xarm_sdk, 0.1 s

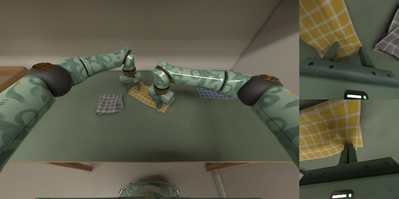R 512 -50 818, 0 1 -100, -59 -81 0, 2. L 641 106 814, -1 0 -100, -25 97 0, 60. Base. Head 0 50. Camera 193 0 1254, 64 0 -77, 0 -100 0
right.set_servo_cartesian([511.6, -49.7, 818.1, -179.7, 0.5, -36.0])
right.set_gripper_position(17)
left.set_servo_cartesian([640.6, 105.6, 814.4, 179.9, -0.5, -165.7])
left.set_gripper_position(461)
base.move(0.0, 0.0, 0.0)
head.move(0.0, 50.1)

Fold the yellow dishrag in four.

right.set_servo_cartesian([512.2, -49.7, 818.5, -179.8, 0.5, -36.0])
right.set_gripper_position(79)
left.set_servo_cartesian([640.2, 106.6, 814.7, 180.0, -0.6, -165.7])
left.set_gripper_position(463)
